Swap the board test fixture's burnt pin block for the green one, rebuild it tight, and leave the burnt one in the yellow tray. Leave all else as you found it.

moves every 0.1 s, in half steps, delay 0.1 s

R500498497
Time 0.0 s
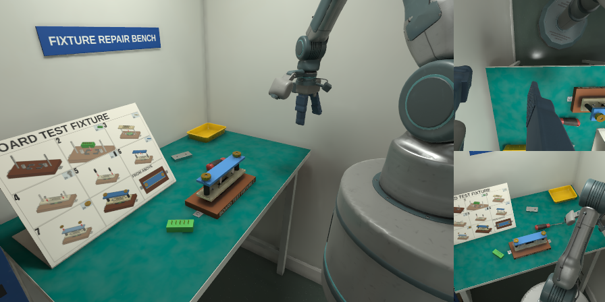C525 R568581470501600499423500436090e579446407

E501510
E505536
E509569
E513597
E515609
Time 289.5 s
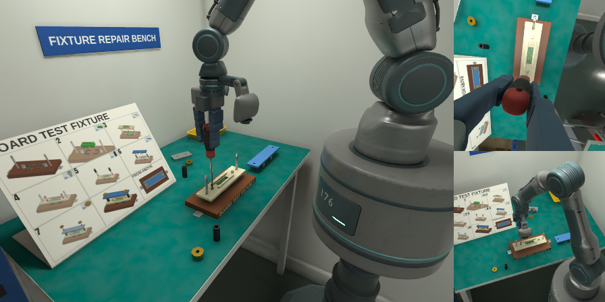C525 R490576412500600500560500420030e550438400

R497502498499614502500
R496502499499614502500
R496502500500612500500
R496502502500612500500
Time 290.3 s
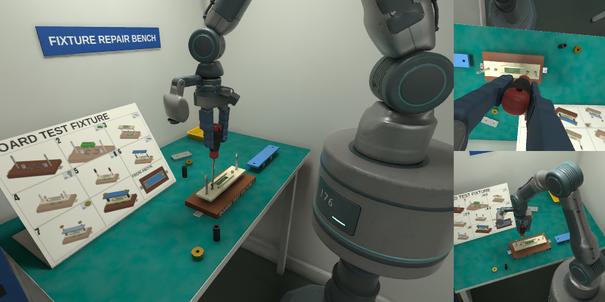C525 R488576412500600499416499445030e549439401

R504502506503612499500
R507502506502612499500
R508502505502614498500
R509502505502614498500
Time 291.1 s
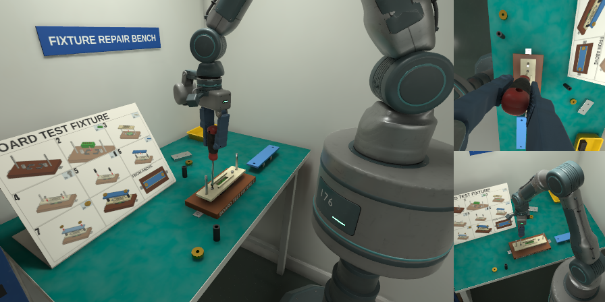C525 R488576414499600499441500581030e549439402

R506502499499514497500
hold
hold
R504494498
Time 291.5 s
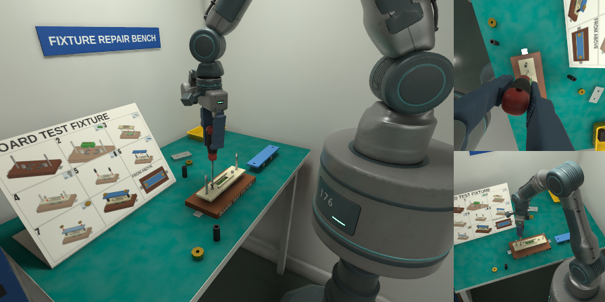C525 R488576414499600500450500587030e549439402

R502486497499496497500
R502486497499478497500
R500490496500454500500
R500496493502424501500
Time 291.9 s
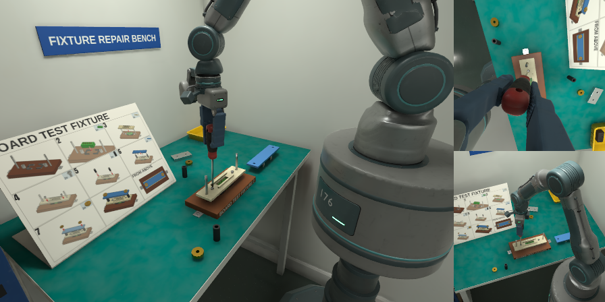C525 R488574413501600499441501581030e549438401

R501496493500400503500
R503496492499390501500
R504494495500390500500
R504496494501390502500
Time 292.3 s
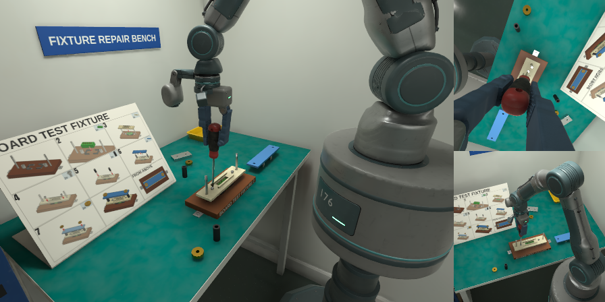C525 R488574412501600499403501523030e550438401

R505496493500388502500
R508496495500388500500
R507496496500388500500
R508496497500388500500
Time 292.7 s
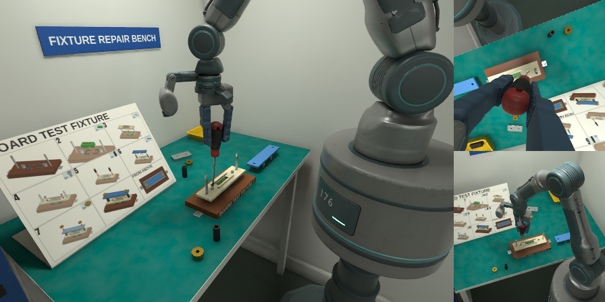C525 R488574411501600500417500445030e550438400

R508496499500388500500
R508496501500388500500
R507496501500390500500
R507496502502390501500
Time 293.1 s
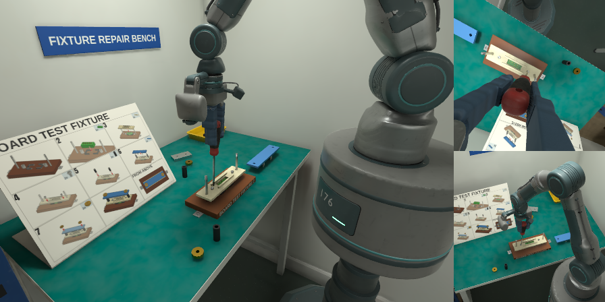C525 R489573411501600500483500402030e551437400

R506496502502388502500
R506496503502388500500
R505496504500388500500
R502496504500388500500
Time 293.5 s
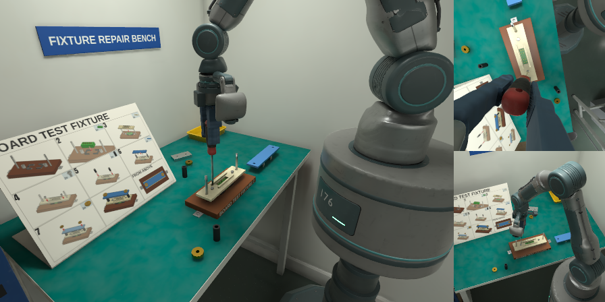C525 R490573412500600501559500419030e552437400

R502496504501388501500
R502496503503388500500
R502494504503388501500
R501494504502388501500
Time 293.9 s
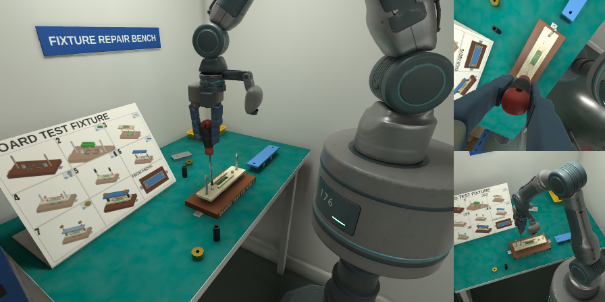C525 R490573413500600500599500488030e552437401

R500496502502392500500
R500496500502410500500
R500496500500434500500
R503496499499464502500
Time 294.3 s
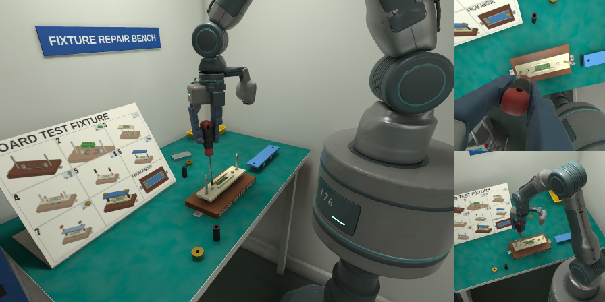C525 R489573414500600500583500556030e552437401

R503498500
hold
hold
R503504500
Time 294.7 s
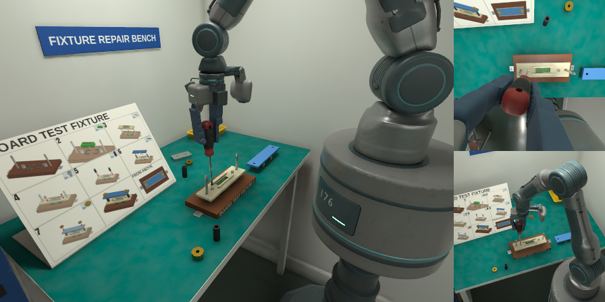C525 R489573414499600500577501564030e552437401

R504510501
R504514501500498500500
R503514500500502500500
R504508495500522500500
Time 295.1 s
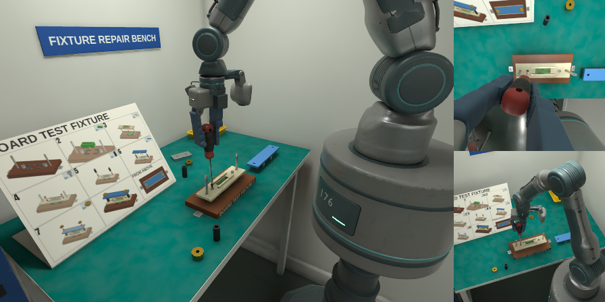C525 R490576414500600500577501564030e550438402

R507502495500548500500
R508502493500576500500
R507502492498600499500
R504502491498612499500
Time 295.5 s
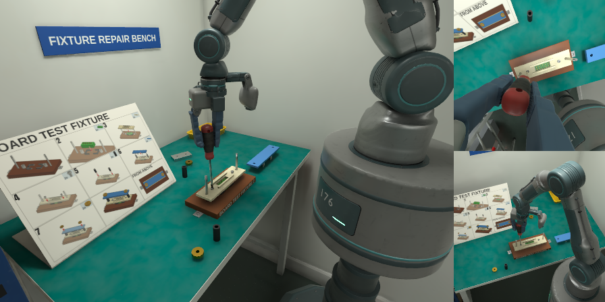C525 R490576413499600501598501518030e550438401

R504502491498614500500
R502502492498612500500
R500502492498612500500
R499502494497612499500
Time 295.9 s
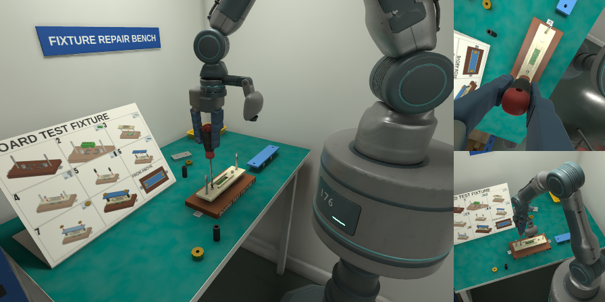C525 R490576412500600501581501441030e550438400

R498502494497614500500
R497502494499614501500
R498502496499614502500
R496502499497612501500
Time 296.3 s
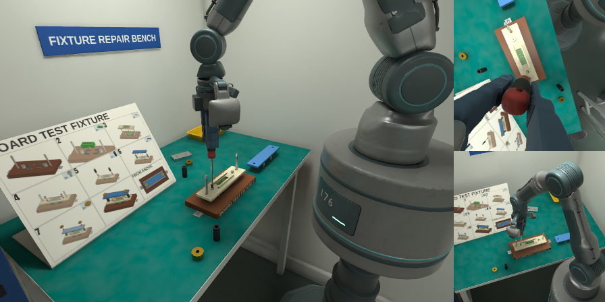C525 R489576411501600501513501401030e549439400

R496502500498612502500
R496502500500614502500
R496502501501614502500
R497502504500614500500
